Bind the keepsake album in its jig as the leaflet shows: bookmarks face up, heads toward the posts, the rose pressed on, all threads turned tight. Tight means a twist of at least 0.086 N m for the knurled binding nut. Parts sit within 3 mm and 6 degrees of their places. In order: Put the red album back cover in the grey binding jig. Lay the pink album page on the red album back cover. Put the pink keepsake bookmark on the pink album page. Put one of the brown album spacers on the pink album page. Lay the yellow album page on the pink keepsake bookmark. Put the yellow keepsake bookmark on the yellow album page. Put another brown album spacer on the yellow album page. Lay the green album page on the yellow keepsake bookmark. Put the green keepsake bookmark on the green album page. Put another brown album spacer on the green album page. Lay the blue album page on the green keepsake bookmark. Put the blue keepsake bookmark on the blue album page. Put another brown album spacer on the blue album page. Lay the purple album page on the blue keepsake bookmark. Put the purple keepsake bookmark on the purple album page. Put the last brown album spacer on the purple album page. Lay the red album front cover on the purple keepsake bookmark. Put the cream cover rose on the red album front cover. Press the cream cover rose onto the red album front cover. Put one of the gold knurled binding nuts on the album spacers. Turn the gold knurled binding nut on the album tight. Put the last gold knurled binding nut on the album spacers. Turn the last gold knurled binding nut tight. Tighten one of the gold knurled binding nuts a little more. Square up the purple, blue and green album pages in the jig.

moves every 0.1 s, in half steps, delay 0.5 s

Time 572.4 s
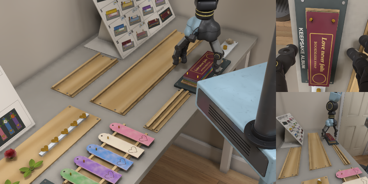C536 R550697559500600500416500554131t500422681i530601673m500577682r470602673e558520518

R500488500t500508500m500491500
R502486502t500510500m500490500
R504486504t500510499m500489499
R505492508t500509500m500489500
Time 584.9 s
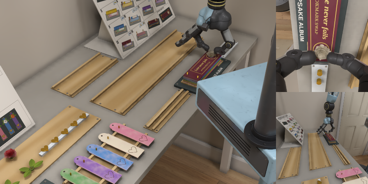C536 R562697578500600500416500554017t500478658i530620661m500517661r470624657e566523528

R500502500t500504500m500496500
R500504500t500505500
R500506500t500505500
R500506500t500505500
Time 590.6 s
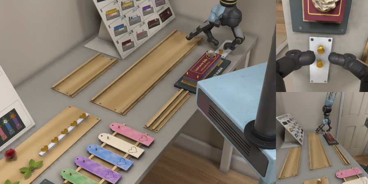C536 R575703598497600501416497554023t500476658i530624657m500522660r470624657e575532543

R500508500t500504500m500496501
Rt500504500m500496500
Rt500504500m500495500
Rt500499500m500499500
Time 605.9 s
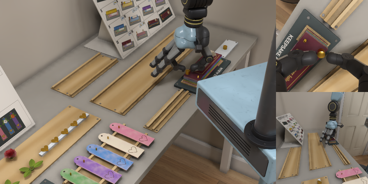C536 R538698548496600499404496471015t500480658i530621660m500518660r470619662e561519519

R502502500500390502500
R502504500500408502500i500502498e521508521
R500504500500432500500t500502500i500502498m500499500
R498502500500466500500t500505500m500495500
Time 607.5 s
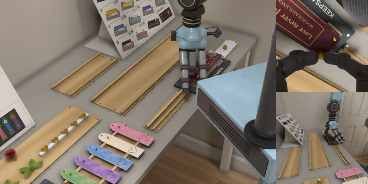C536 R539699548499600497488497401008t500482658i530618663m500513660r470620661e568520525

R500500502500612500500t500505497i500498501m500491495r500492505
R500500502500612500500i500499500r500493504
R500500502500614498500t500504498i500501499m500492496r500496502
R500500502500614498500t500503498m500494497r500502498
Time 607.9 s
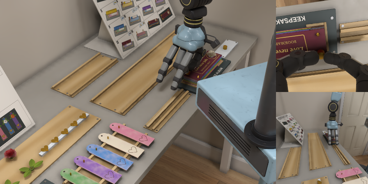C536 R538699548496600498418496443007t500483658i530610669m500513660r470611667e561520520

R502500502500612500500i500503498r500507496
R502500502500612500500i500504497r500508495
R502500502500610500500i500505497r500507496e442510460
R502500502500592498500
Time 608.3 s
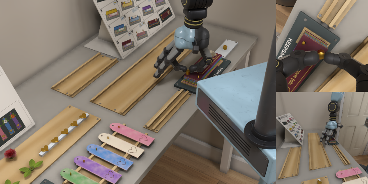C536 R538699548496600501403496523007t500483658i530605671m500513660r470602673e554520515

R502500500500570498500i500503498m500495497r500503498
R502500500500538500500
hold
hold
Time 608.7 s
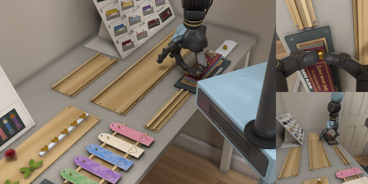C536 R538699549497600503443496582007t500483658i530608670m500513660r470607670e548520510

R500500498500492498500m500496498
R500498498500484498500t500501499m500499499
R500496498500464500500t500499500m500501500
R500496498500444500500
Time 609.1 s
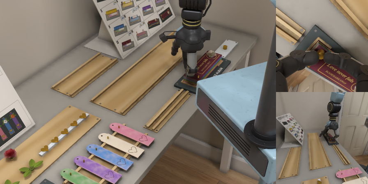C536 R538699549499600503493497600007t500482658i530612667m500513660r470611667e539522504

R500496500500416500500t500498500m500501500
R500498498500396500500t500498500m500502500
R502498498500386502500t500496500m500504500
R502498498498384502500t500495500m500503500
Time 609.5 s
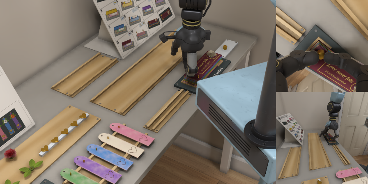C536 R538699549500600503488497599007t500482658i530612667m500513660r470612667e539522504

R500498498498384500500
R500500500500386500500t500496500
R502500500500386500500t500496501e535500524
R504500500500386500500
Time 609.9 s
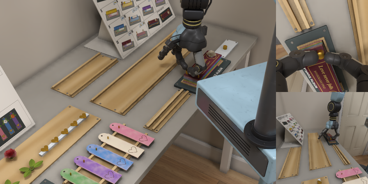C536 R538698549498600503436496577009t500482658i530612667m500514660r470612667e548520510

R504500500500384500500
R504500502498384500500e532504526
R504500502498386500500t500496502
R502500502500386502500
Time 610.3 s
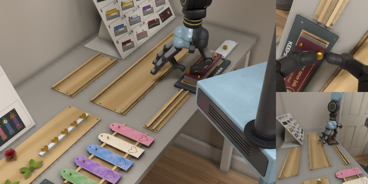C536 R538698548496600500400496503015t500479657i530612667m500517660r470612667e557519517

R504502502500386502500t500496503
R504502502500388500500e525506524
R500504504500406500500
R500504504500430500500t500498501i500512490m500498500r500513490
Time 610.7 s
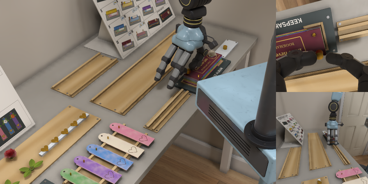C536 R538698548498600498432497427015t500479657i530612667m500517660r470612667e564520521

R500502502500466500500t500500501m500495500
R500502500500496500500t500501500
R498502500500510500500m500495500
R498500500500518500500i500502499m500495500
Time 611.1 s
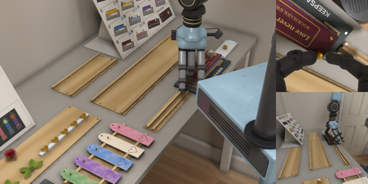C536 R539699548500600497509497400016t500478658i530612667m500517660r470612667e571521526

R498500500500536500500t500499500m500495500
R498500500500556500500t500501500m500499499
R500500500500582500500t500503499i500497503m500496497r500497503e477498485
R498502502500604500500i500495504r500494505
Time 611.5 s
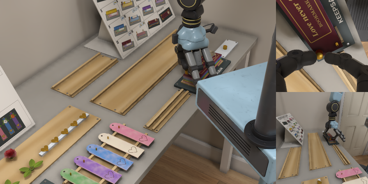C536 R539699548501600497539497408011t500479658i530623658m500513660r470624658e572521529

R498500500500614500500t500504499i500495504m500494497r500493506
R500500500500616500500i500496503
R500500500498614500500i500494505r500494504
R500500502498614500500i500493505m500493496r500495504e467498476
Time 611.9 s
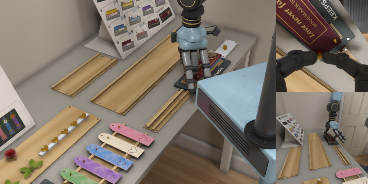C536 R539699548500600497515497401008t500479658i530625656m500510661r470625657e571521527

R502502502500614500500i500493505m500492496r500494504
R500502500500614498500t500504498m500491495r500494504
R502502500500612498500i500494504m500490495
R502502500500612498500i500494504m500489494r500494504
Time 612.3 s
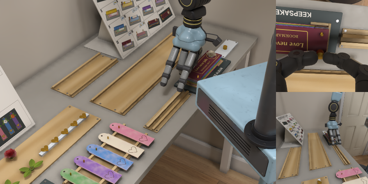C536 R538699548497600498432496427008t500481658i530620661m500511661r470618663e564520522

R502502500500614500500t500505498i500493504r500494503
R502502500500614500500t500506497i500494504m500488493r500494504
R502502498500614500500i500494503m500487493r500494503
R502502498500610498500i500494503m500486492r500495503e442510458
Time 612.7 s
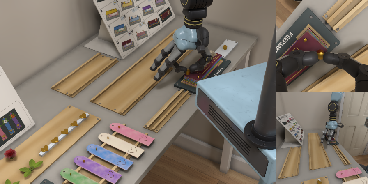C536 R538699548496600500400496492008t500481658i530613666m500512661r470612667e558520518

R502502498500592498500t500507497i500495503r500495503
R502502498500568498500t500507496i500495502r500495503
R502502498500538500500
Ri500496502r500496501
